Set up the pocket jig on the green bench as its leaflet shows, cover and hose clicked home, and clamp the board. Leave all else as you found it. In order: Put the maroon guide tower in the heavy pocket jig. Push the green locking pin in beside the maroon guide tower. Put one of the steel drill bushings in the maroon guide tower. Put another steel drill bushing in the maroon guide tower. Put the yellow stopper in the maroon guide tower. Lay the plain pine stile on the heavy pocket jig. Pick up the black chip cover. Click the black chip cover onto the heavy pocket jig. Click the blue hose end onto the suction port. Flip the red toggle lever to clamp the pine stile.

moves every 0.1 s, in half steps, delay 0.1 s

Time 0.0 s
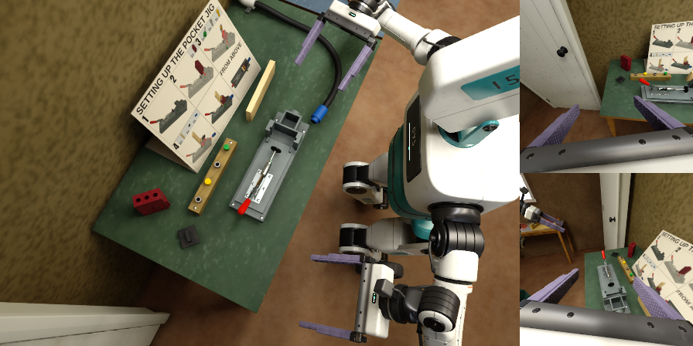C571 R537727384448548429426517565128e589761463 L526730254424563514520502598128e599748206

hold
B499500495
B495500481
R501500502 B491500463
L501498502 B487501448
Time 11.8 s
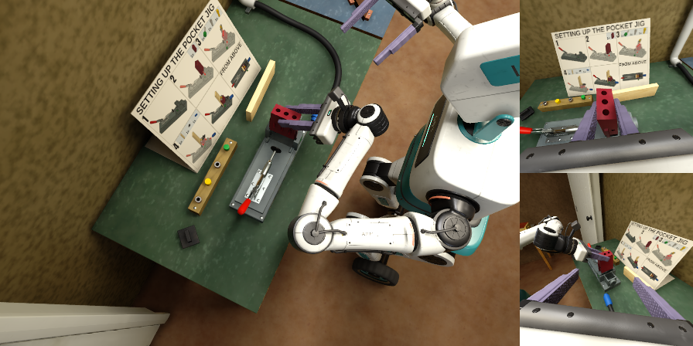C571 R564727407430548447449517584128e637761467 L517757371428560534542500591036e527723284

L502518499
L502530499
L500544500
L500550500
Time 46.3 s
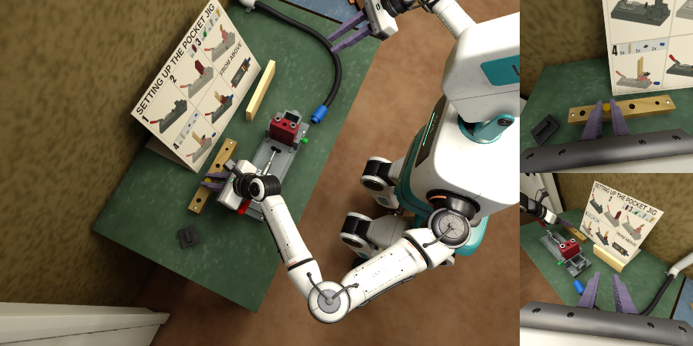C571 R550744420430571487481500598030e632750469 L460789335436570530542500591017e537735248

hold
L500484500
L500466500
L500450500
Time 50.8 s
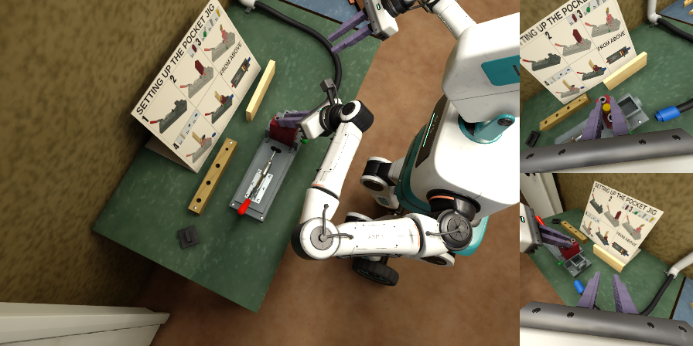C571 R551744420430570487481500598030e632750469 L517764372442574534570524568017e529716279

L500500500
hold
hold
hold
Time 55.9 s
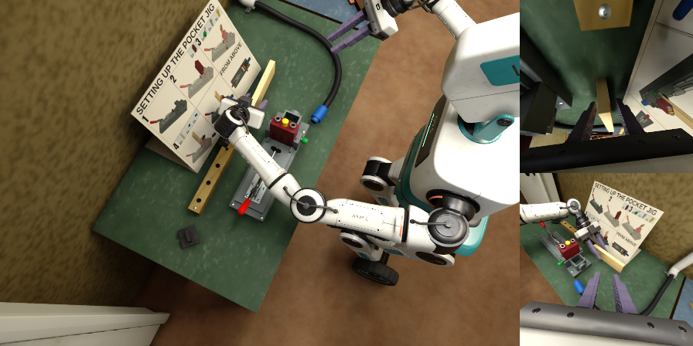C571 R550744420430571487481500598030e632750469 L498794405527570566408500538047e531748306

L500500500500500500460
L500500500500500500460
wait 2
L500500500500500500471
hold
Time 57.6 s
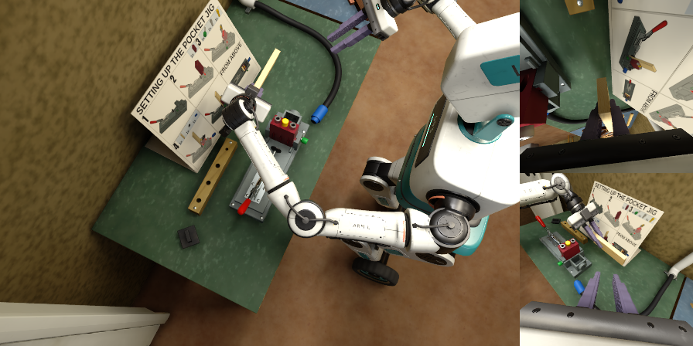C571 R550744420430571486481500598030e632750469 L497772403514571569414473544018e528740294

L501422476503520557500
L504422472498520558500
L505424466494520558500
L505428464490520556500
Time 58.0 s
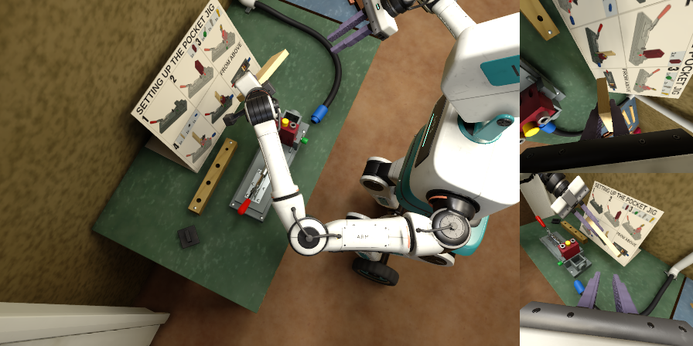C571 R550744420430571486481500598030e632750469 L497755397492571570442440555018e527731284

L507432458485520555500
L508434452482520554500
L511434450478518552500
L514438447473518550500
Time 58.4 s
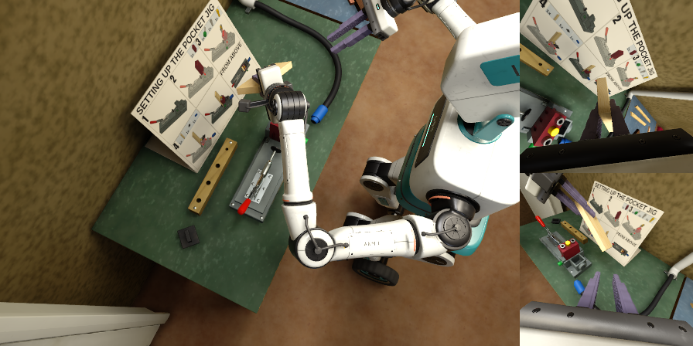C571 R550744420430571486481500598030e632750469 L499740388472571565480430568018e528721276

L515444441469520548500
L519450436465520546500
L523462431461518543500
L529478430459518540500e520456476
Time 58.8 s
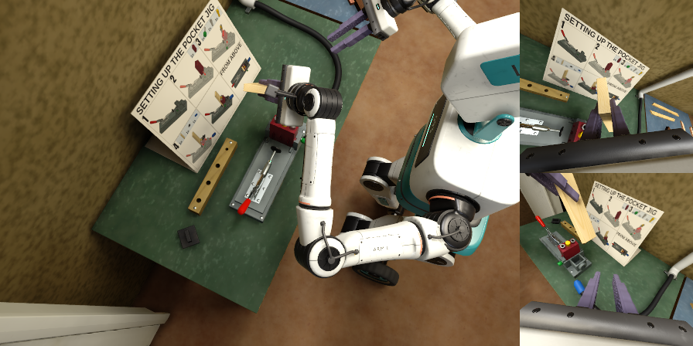C571 R550744420430571487481500598030e632750469 L502727375454571554515447583018e531711271

L533508437456518535500
L532540449454518531500
L526566474461516524500
L520574494472510515500
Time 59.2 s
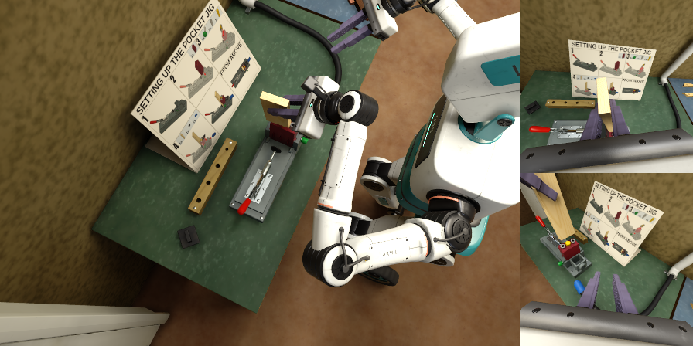C571 R551744420430571487481500598030e632750469 L509729362440571537537483591018e535704267

L512566504484506508500
L506550506
L504534502
L503522501499500498500
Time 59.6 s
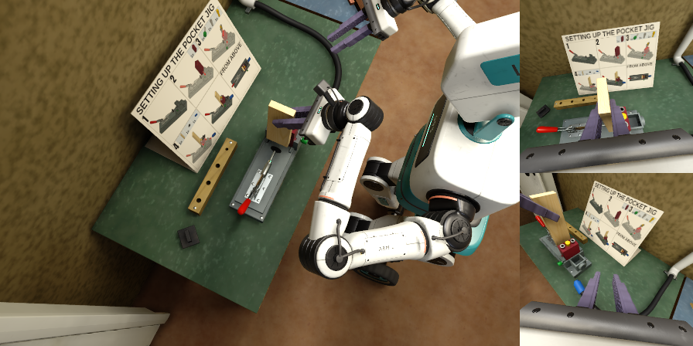C571 R550744420430571487481500598030e632750469 L512742362436570531543500590018e533707270

L501512502
hold
hold
hold
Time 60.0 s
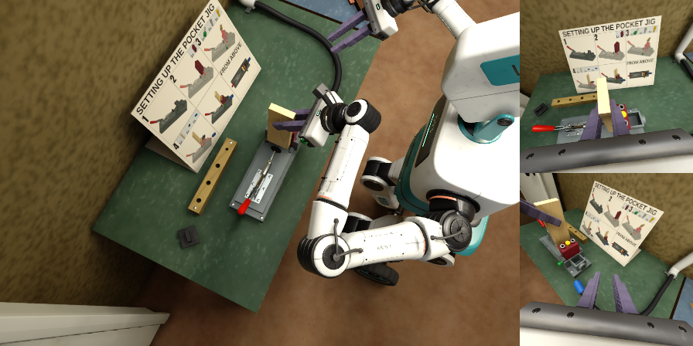C571 R550744420430571487481500598030e632750469 L512746362437571530543500590018e532709271

hold
L501510502
L503520505
L505530508
L506536510e497504511
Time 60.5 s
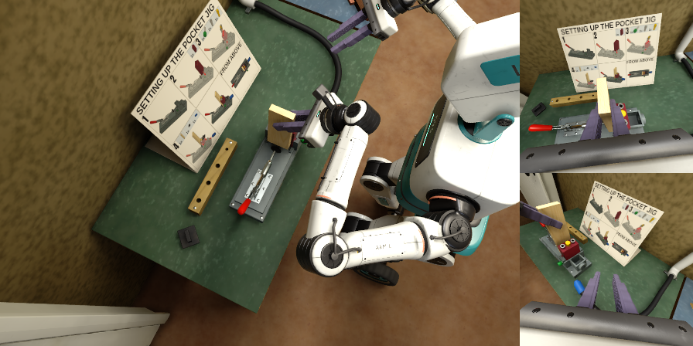C571 R550744420430571487481500598030e632750469 L512749363437571530543500590018e532709271

L504534510e496508509
L504526507e496510509
L503520505
L502518503
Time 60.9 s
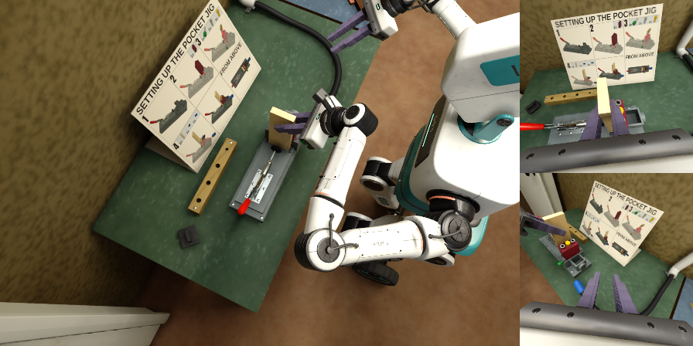C571 R550744420430571487481500598030e632750469 L513756364437571530543500590018e531711273

L501516502
L500514500
hold
L500508500
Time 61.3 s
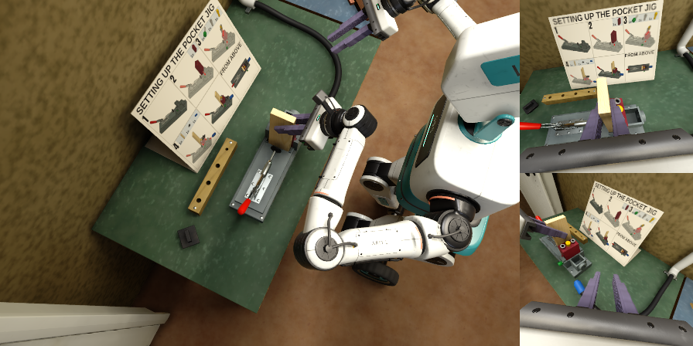C571 R551744420430571487481500598030e632750469 L513758365436571530543500590018e530713274

hold
hold
L500504500500500500510
L501500502500500500507
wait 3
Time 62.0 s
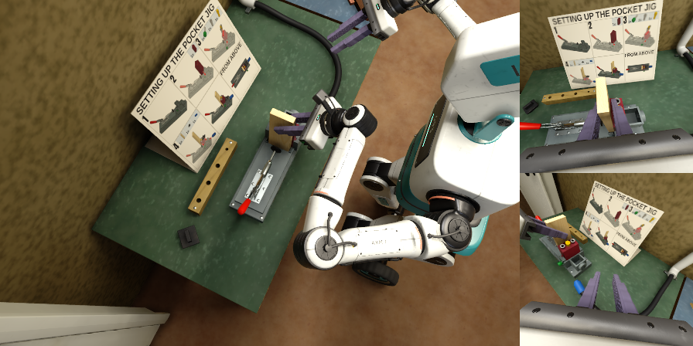C571 R550744420430571487481500598030e632750469 L514758365436571530543500590025e530713274

hold
hold
L499482498
L500462500
L502438499
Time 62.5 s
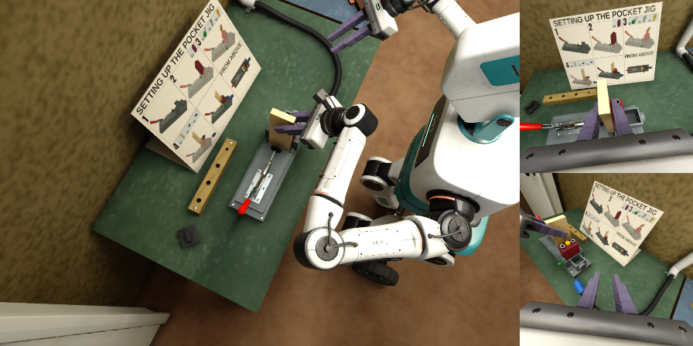C571 R550744420430571487481500598030e632750469 L513755365436571530543500590025e530712274

L502422499
L498418497
L495426492e514466491
L479456473500502500500e512486466
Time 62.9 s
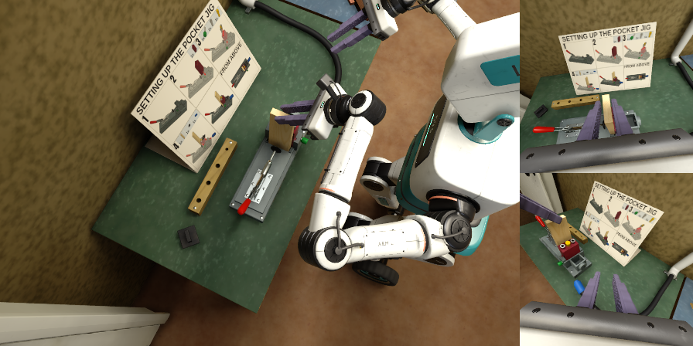C571 R550744420430571487481500598030e632750469 L513739364436571531543500590025e532706274

L461486453501504502500
L445514438502512503500
L437528429502518503540
L436538424502522503540
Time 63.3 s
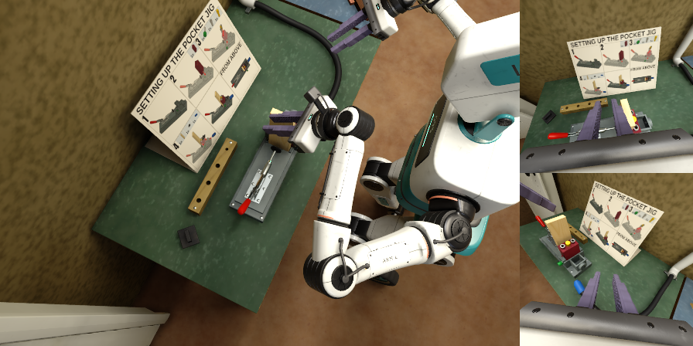C571 R550744420430570486481500598030e632750469 L504737354438570535549500587025e535708261

L437542426502524503540
L435544427502524503532
L437546429503524505500
L438548428503526505500
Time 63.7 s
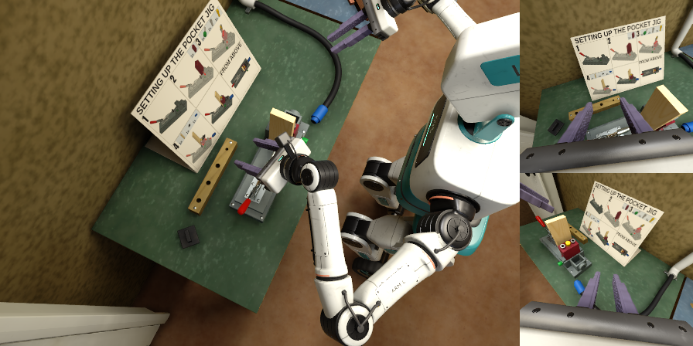C571 R550744420430570486481500598030e632750469 L490746338443568547563499577065e544722239

L438550428502526503500
L438550431502524503500
L439552432503524505500
L440554431503524505500
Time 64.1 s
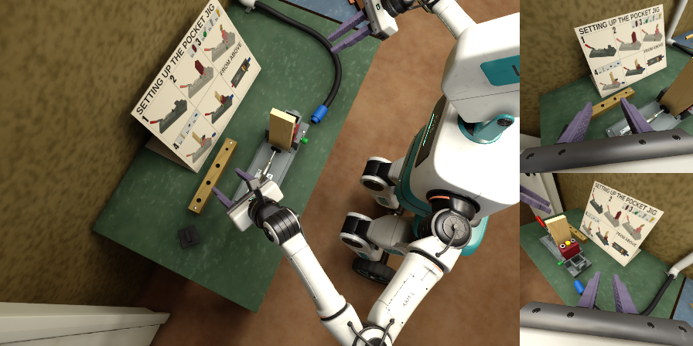C571 R550744420430570486481500598030e632750469 L477757322452565559577499564066e555729227

L440554431502524503500
L441556433502526503500
L441558436502526503500e476510518
L442560437502524503500
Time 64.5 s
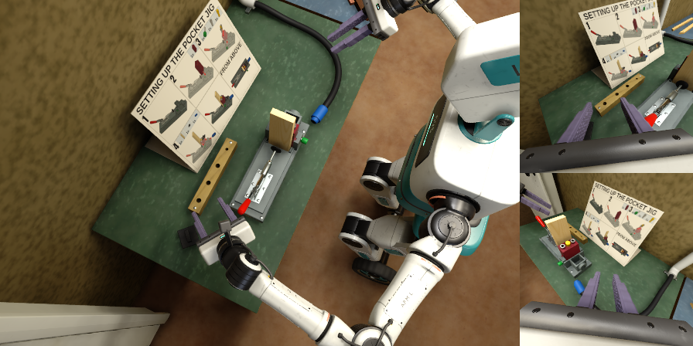C571 R550744420430570487481500598030e632750469 L464770307462562569587499549066e556733226

L441558440502522503500
L449560449502516503500
L457554461502508503500
L469540477
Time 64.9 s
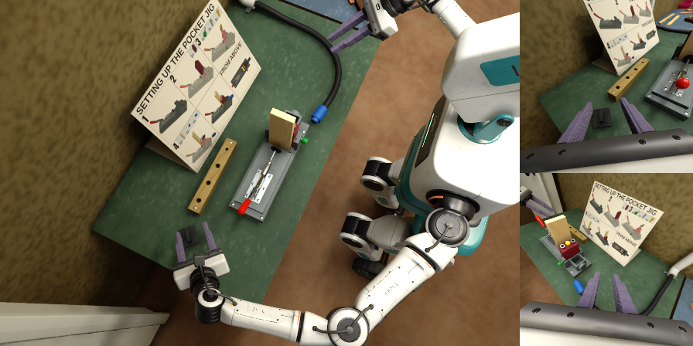C571 R550744420430571487481500598030e632750469 L452783295472560575594500535066e547737235

L482528490
L491514496
L496504498
hold
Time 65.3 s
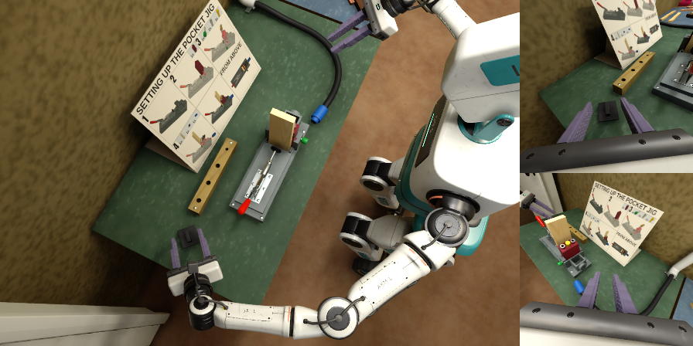C571 R550744420430571487481500598030e632750469 L449788293472560575594500535066e543740240

hold
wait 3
L499500498
hold
hold
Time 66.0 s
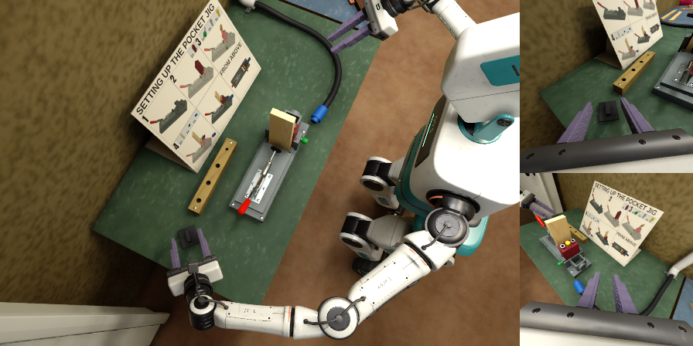C571 R550744420430571487481500598030e632750469 L449788293472560575594500535066e543740240

hold
L498508504500502500464
L495516508
L496524512
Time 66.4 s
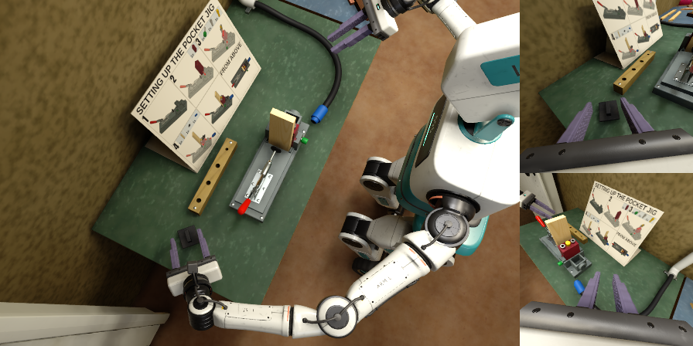C571 R551744420430571487481500598030e632750469 L448789293472560575594500534066e542740241

L496526512
L496522509
L497514507
hold
